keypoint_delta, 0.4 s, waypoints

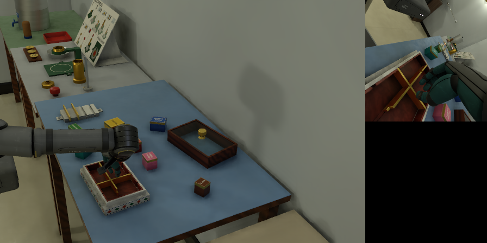R -171 716 939, 12 98 16, -58 -6 81, 11, tips 13 28 104, 20 53 105, 5 50 105. Base. Camera 771, 2 50 87, 100 -3 0

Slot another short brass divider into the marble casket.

R440473629500499470529499490t500498501i500500500m500503500 B500500500
